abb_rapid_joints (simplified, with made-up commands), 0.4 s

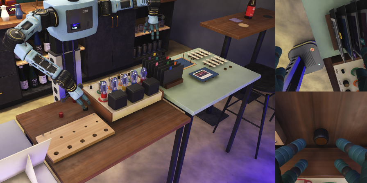R joints 85 62 -118 96 115 -43 -159, 454 -231 57, 4 47 -88, -100 8 0, 43, tips 18 -30 131, 19 30 131, -19 29 131, -19 -30 131. L joints 101 90 -85 117 -83 104 6, 372 399 305, 0 0 -100, 93 -37 0, 112, tips 19 66 131, 19 -66 131, -19 -66 131, -19 66 131. Torso joints 732. Base. Camera 1516 -935 952, -57 62 -54, 71 71 7
T_ROB_R: MoveAbsJ [85.2,61.6,-118.0,95.7,115.1,-43.3,-159.4], v10, fine, tool0;
T_ROB_R: g_MoveTo 43.1;
T_ROB_R: Set_thumb [18.4,-29.7,130.8];
T_ROB_R: Set_index [18.6,29.6,131.0];
T_ROB_R: Set_middle [-18.6,29.3,130.9];
T_ROB_R: Set_ring [-18.6,-29.9,131.0];
T_ROB_L: MoveAbsJ [101.0,90.2,-85.0,117.0,-82.7,104.2,5.7], v10, fine, tool0;
T_ROB_L: g_MoveTo 111.7;
T_ROB_L: Set_thumb [18.6,66.1,131.0];
T_ROB_L: Set_index [18.6,-66.1,131.0];
T_ROB_L: Set_middle [-18.6,-66.1,131.0];
T_ROB_L: Set_ring [-18.6,66.1,131.0];
Set_torso [732.2];
Set_base [0.0,0.0,0.0];

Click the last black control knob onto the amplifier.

T_ROB_R: MoveAbsJ [81.8,57.3,-117.7,93.4,114.2,-39.9,-157.8], v80, fine, tool0;
T_ROB_R: g_MoveTo 43.2;
T_ROB_R: Set_index [18.6,29.7,131.0];
T_ROB_R: Set_middle [-18.6,30.0,130.7];
T_ROB_R: Set_ring [-18.6,-29.9,130.9];
Set_base [0.0,-0.1,0.0];
